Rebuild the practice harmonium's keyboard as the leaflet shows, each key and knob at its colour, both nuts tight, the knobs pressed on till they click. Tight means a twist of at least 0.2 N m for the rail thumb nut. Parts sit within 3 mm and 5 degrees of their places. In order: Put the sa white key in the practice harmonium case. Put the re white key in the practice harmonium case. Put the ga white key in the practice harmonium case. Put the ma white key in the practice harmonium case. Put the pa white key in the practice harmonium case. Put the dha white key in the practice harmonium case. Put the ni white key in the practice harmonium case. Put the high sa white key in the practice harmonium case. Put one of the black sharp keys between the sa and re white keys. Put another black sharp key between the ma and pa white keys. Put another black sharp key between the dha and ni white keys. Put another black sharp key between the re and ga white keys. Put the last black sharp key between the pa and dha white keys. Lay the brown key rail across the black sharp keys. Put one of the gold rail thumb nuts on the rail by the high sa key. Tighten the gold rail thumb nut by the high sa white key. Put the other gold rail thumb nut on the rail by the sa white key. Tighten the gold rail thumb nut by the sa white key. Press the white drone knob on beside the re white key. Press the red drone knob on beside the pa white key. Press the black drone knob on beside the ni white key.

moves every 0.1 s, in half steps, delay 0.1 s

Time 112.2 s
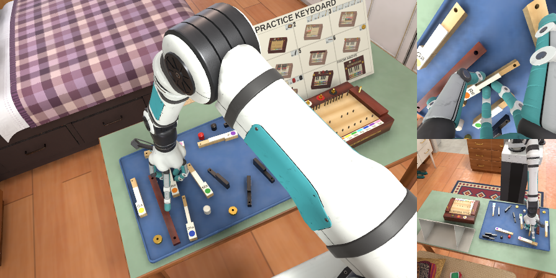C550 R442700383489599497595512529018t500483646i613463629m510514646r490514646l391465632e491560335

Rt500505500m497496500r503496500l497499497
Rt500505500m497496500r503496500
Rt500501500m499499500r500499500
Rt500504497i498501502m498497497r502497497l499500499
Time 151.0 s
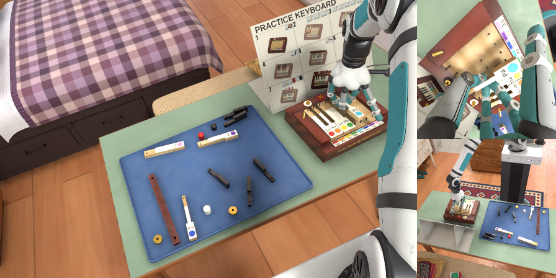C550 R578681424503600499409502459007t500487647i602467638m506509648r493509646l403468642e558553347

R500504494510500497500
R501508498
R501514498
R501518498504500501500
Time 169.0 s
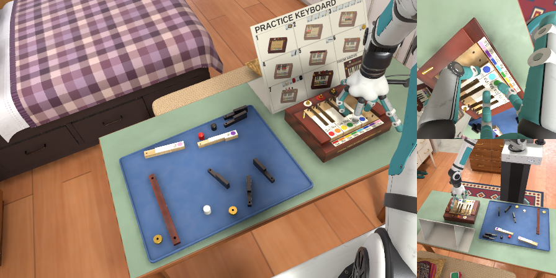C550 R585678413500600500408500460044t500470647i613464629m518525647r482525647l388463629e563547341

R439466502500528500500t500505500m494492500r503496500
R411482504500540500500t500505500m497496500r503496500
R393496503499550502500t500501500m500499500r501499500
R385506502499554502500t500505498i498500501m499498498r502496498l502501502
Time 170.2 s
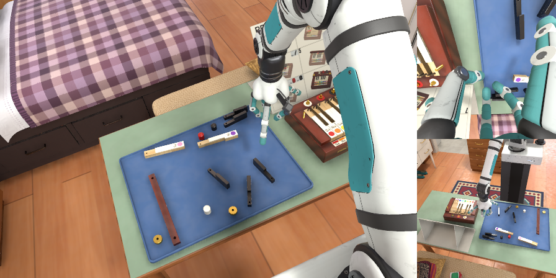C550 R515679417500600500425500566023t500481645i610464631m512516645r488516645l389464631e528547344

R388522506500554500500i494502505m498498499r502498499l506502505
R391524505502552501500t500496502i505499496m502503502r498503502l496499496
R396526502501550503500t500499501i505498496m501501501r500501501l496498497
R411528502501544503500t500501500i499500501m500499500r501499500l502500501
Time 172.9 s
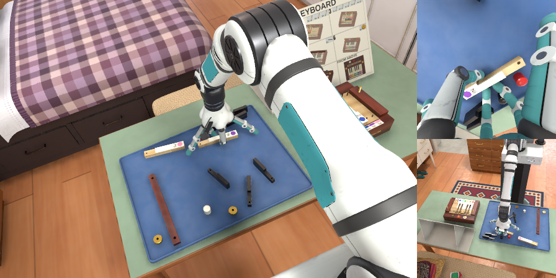C550 R481701418500600500473500596025t500479646i613463629m512516646r488516646l388464629e509569350

hold
Rt500503500m498498500r502498500
Rt500505500m497497500r503496500
hold
Rt500505500m497496500r503496500
Rt500505500m497496500r503496500
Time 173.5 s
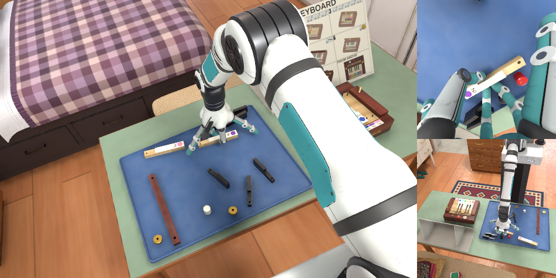C550 R481701419500600500473500596017t500484647i613463629m510514647r490514647l388464629e509569350

Rt500499500m497496500r503495500
Rt500502499m499498499r501498499
Rt500505497i497501503m498496497r503496497l501500502
Rt500508496i494502505r503495496l504501504
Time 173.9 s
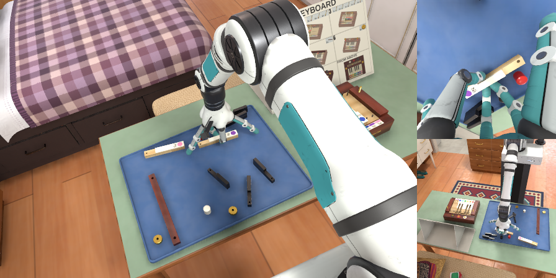C550 R481701419500600500473500596015t500484647i613463629m508512647r491513647l388463629e509569350

Ri494502505m498496498l506502505
R501492498i494502505m498496498l506502505
R501472498i494502505l506502505
R509452499500504500500i494502505m499495498l506502505
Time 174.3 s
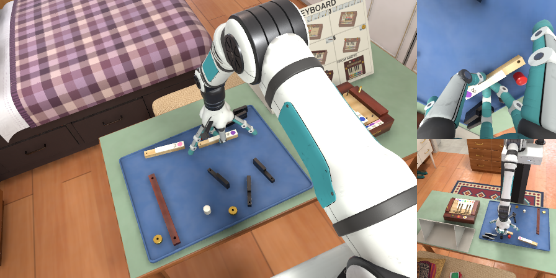C550 R481698418500600500473500596014t500485647i606466635m508512647r492512647l394465635e510567349

R525438501500510500500i494502504l506502504
R554438504500520500500i494502504r501495498l506502504
R586448506500530500500i495502503l506502504
R604456504500536500500i494502503l507502504
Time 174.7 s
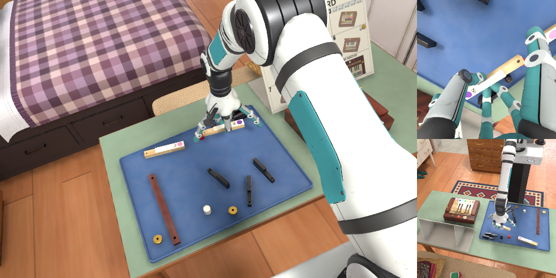C550 R492685419500600500488500599014t500485647i599468640m508512647r492512647l401468640e517556346

R609460506498540499500
R611466507498542499500
R611470507500542500500
R614474506500542500500
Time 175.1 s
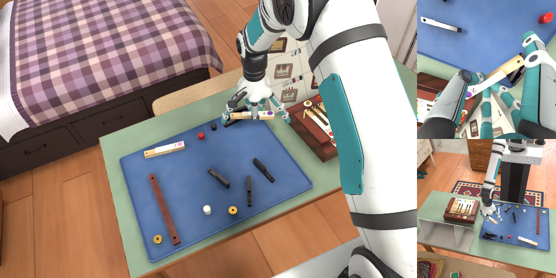C550 R516677421500600500519500598014t500485647i594470642m508512647r492512647l406469643e529549345

R616480507500542500500
R616484507501542498500
R614484506501542498500
R614488506500542500500
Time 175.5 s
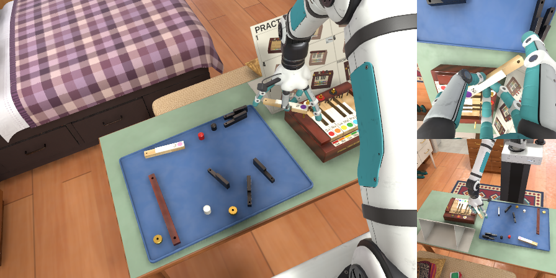C550 R542673423500600500550500587014t500485647i594470642m508512647r492512647l406469643e542546344

R616494507498542499500
R616500505498542499500i499500501m500494497r500495498
R616506507501542498500
R614510506501542498500
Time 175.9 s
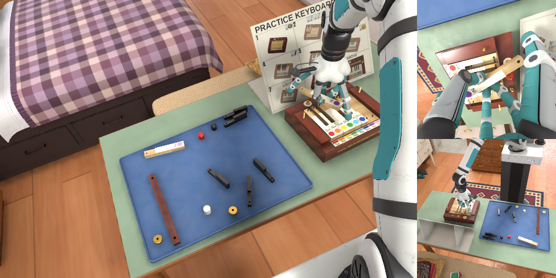C550 R568672424499600500575501566014t500485647i594470643m508511646r491512647l406469643e554549345

R607514506501540498500
R591516503501534498500
R568520503500524500500
R542526502500516500500
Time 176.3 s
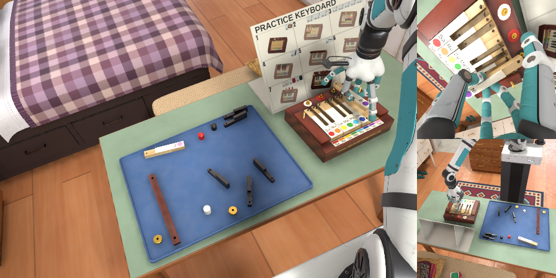C550 R588676426499600500590501545014t500485647i593470643m509511646r491512647l406469643e564555346

R520530499501508498500
R507524498
hold
hold
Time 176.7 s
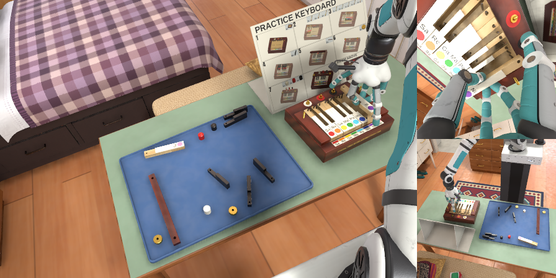C550 R591681426500600500591500541014t500485647i593470643m509511646r491512647l406469643e566559348

R499500497
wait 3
R499502497
hold
R499500497t500507497m500495498r499495498
hold
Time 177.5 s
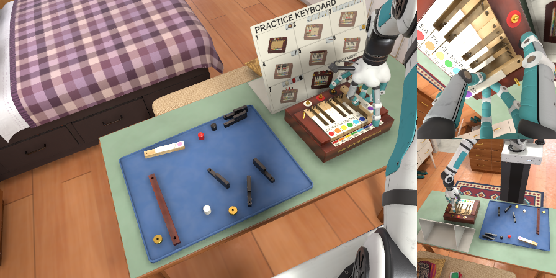C550 R591681426500600500591500541014t500485647i593470643m509511646r491512647l406469643e566558348

hold
R501504498499502504500
R501508498498504506500
R501508498
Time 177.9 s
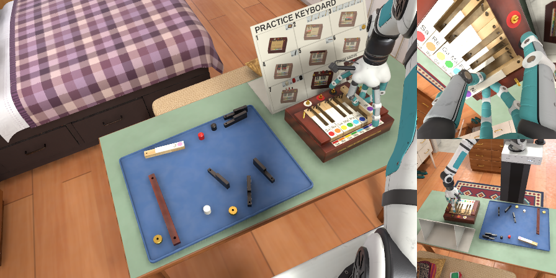C550 R590681426498600499592502540014t500484647i593470643m508511646r491512646l406469643e566560348

R501506498
R501510498
R501516498502500501500
R500518496505502504500
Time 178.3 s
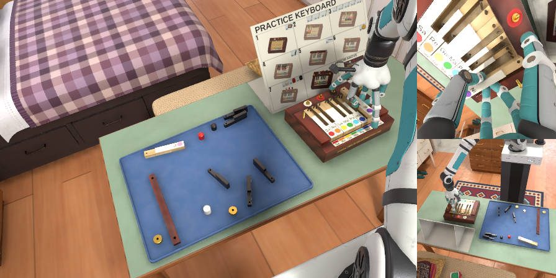C550 R591684426497600499592503540014t500484647i593470643m508511646r491512646l406469643e567561349

R500514496507502503500t500508496m501495499
R501508498506500502500
hold
hold
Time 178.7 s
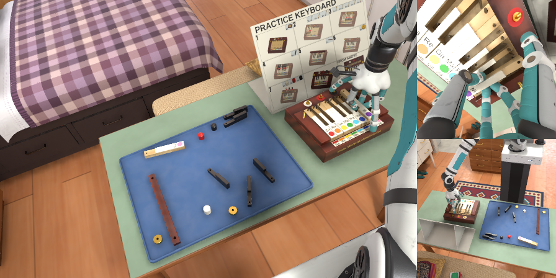C550 R591686426495600503592503539014t500485647i593470643m509512647r491512646l406469643e568561348

hold
Rt500504498m500498499r500498499
R499502497t500501500m500500499r501500500
Rt500499500m500501500r500501500
Rm501500500r499500500
Rt500498500m501500500r498500500
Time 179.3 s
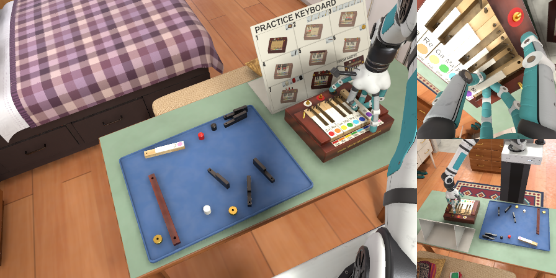C550 R591686425495600503592503539016t500484647i593470643m509513647r491513647l406469643e568561348

Rt500497500m502501500r498500500
R498502499t500495500m503502499r497502499
Rm503502500
R499502497t500494501m501501500
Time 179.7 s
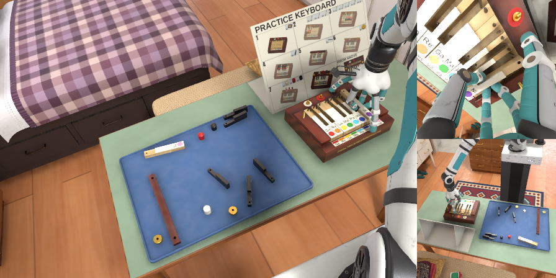C550 R591686426495600503592503539019t500483646i593470643m510514646r489514647l406469643e568561348

Rt500494502r500501500
Rr501500500
Rt500494503
R499500497t500493503
R499496497t500493504
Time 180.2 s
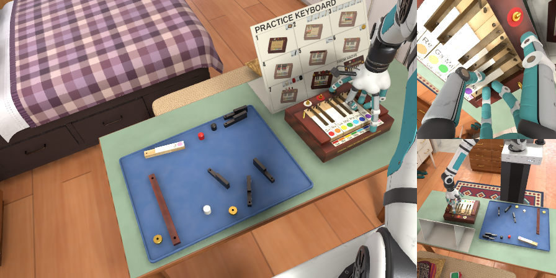C550 R591686426495600503592503539021t500482645i593470643m511515647r489515646l406469643e568561348

R499492497
R497490497t500494503
R497492497
Rt500499500i504499498l497499498
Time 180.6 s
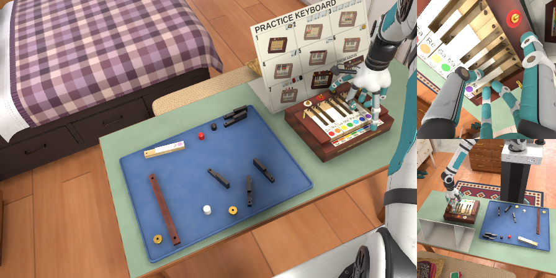C550 R590684426495600503592503539025t500476649i593470643m511515647r489515646l406469643e567559348

R501498498t500504498i511496493l489497493
Rt500505498i513496492r500500501l488496492
Ri513496491l489497492
Rt500502499i510497492l491497493
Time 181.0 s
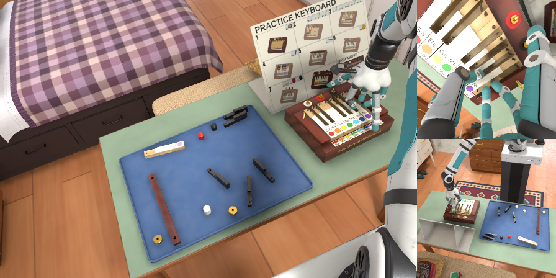C550 R590683426495600503592503539023t500480647i606466635m511515647r488515647l396466636e567559348

R501498498t500499500m501502500r499501500
R501480498t500496500i504499496m503504500r498504500
R494462498500498500500l496499497
R464458494500490500500i504499496r498503500
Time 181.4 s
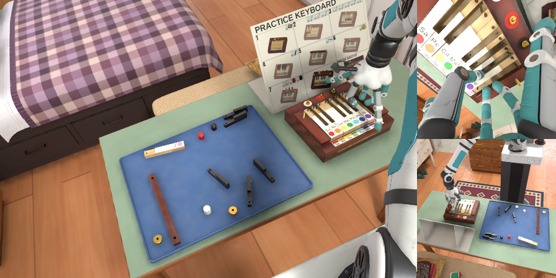C550 R590679426495600503592503540028t500477647i609465632m513518647r487518647l389464631e567556346

R430466492500482500500
R400482491501476498500i504499496
R384496489499472497500
R378502489498470499500i504498496
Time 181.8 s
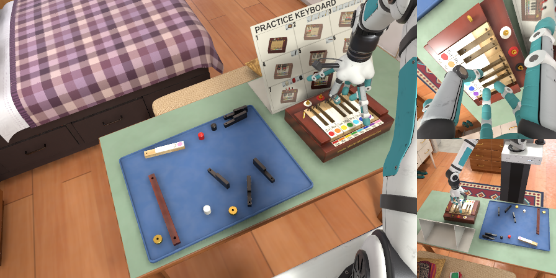C550 R570674424496600502583502555031t500476647i610465632m514519647r486519647l387463629e556549345

R378504489500468500500
R378506487500468500500
R380504488500470500500i502499498
R380504488500470500500
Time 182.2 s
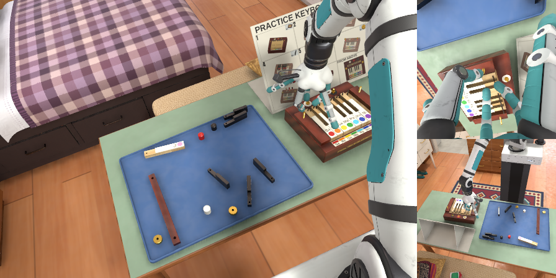C550 R543675422497600501568502574031t500476647i613463629m514519647r486519647l387463629e543546344

R378508487498468499500
R378508489500468500500
R380508489500470500500
R380508488500470500500
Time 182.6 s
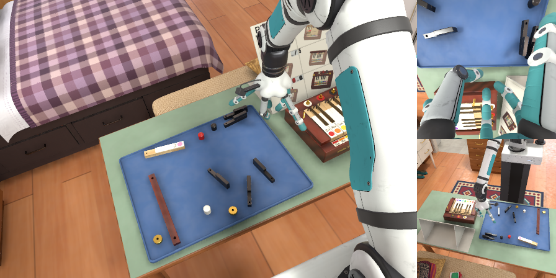C550 R515677419498600500548501588031t500476647i613463629m514519647r486519647l387463629e529547344

R380510488500468500500
R380510488500468500500
R380512488500470500500
R380512489502470501500
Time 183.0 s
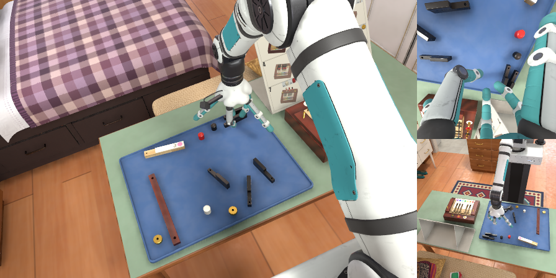C550 R488679417499600499526501597031t500476647i613463629m514519647r486519647l387463629e516552343

R380514488502470501500
R380514488500470500500
R380514488500468500500
R381514490502468501500
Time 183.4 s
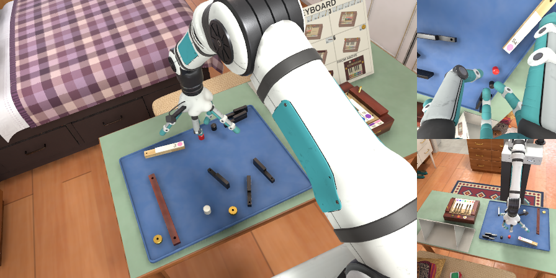C550 R464681414500600499505501600031t500476647i613463629m514519647r486519647l387463629e505558343

R386516490502470501500
R401518489499474502500
R420520490499480502500
R453526494502488501500
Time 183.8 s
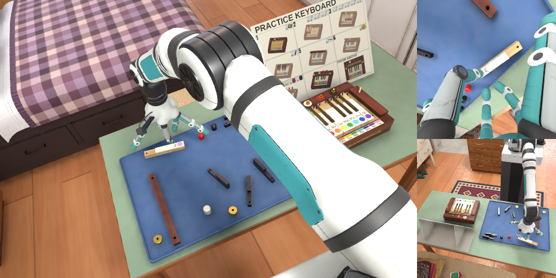C550 R441685412501600499484501599031t500476647i613463629m514519647r486519647l387463629e493570341

R482532497
R498520499
hold
R503500499
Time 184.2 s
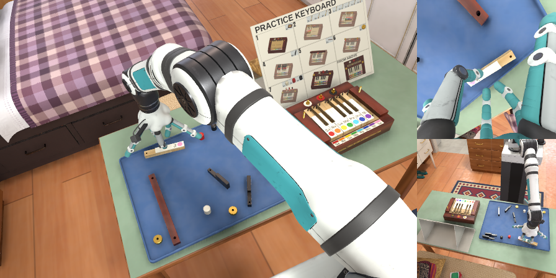C550 R436690412501600500480500598031t500476647i613463629m514519647r486519647l387463629e489577341

hold
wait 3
R504498500
hold
hold
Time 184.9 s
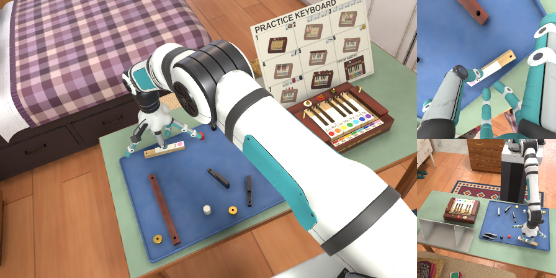C550 R436690412500600500480500598031t500476647i613463629m514519647r486519647l387463629e490577341

hold
R503514499
R503526499
R502534501
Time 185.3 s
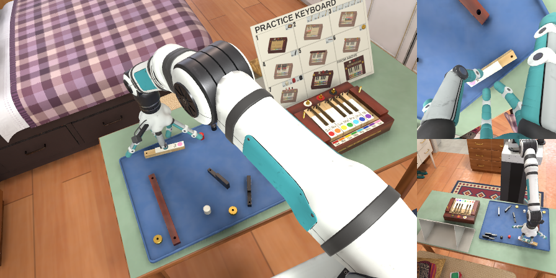C550 R436692412500600500480500598031t500476647i613463629m514519647r486519647l387463629e489579341

R503536499
R503532499
R501524498
R501512498
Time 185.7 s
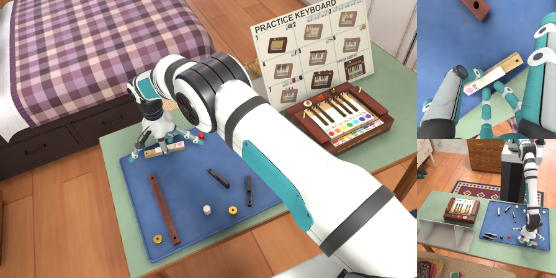C550 R436699412500600500480500598031t500476647i613463629m514519647r486519647l387463629e489584342

hold
R503500499
hold
Rt500502500m499499500r501498500
Rt500506500m497496500r503496500
Rr503496500
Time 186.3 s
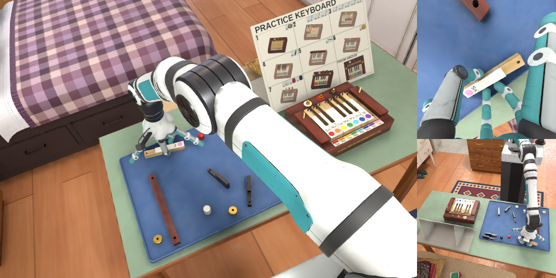C550 R436700412500600500480500598030t500477647i613463629m514519647r486519647l387463629e489584342

Rt500506500m497496500r503495500
Rm497496500r503495500
Rt500502499m499499499r501498499
Rt500505497i498501502m498496498r503496497l502500501
